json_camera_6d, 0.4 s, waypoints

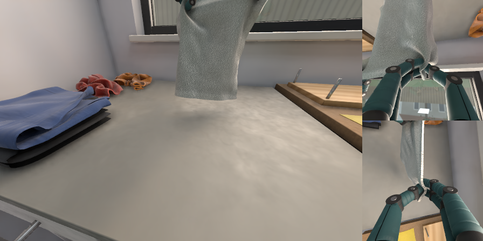R 179 -290 267, -32 59 74, 29 -69 67, 0, tips 0 -6 146, 12 4 147, -12 4 148. L 15 -302 301, 32 22 92, -88 -28 37, 0, tips 0 9 145, 12 -6 146, -12 -8 146. Base. Head 14 32. Camera 979, 0 -85 -52
{"right": {"position": [0.179, -0.290, 0.267], "rotation": [-0.902, -0.428, -0.052, 0.286, -0.685, 0.670], "gripper": 0.000, "thumb": [0.000, -0.006, 0.146], "index": [0.012, 0.004, 0.147], "middle": [-0.012, 0.004, 0.148]}, "left": {"position": [0.015, -0.302, 0.301], "rotation": [-0.340, 0.934, -0.108, -0.885, -0.278, 0.373], "gripper": 0.000, "thumb": [0.000, 0.009, 0.145], "index": [0.012, -0.006, 0.146], "middle": [-0.012, -0.008, 0.146]}, "base": [0.000, 0.000, 0.000], "head": [0.250, 0.550]}

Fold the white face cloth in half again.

{"right": {"position": [0.188, -0.287, 0.310], "rotation": [-0.914, -0.403, -0.052, 0.285, -0.726, 0.626], "gripper": 0.000, "thumb": [0.000, 0.026, 0.123], "index": [0.012, -0.021, 0.132], "middle": [-0.012, -0.025, 0.131]}, "left": {"position": [0.019, -0.299, 0.345], "rotation": [-0.330, 0.941, -0.072, -0.890, -0.285, 0.355], "gripper": 0.000, "thumb": [0.000, -0.020, 0.126], "index": [0.012, 0.017, 0.133], "middle": [-0.012, 0.015, 0.133]}, "base": [0.000, 0.000, 0.000], "head": [0.252, 0.549]}
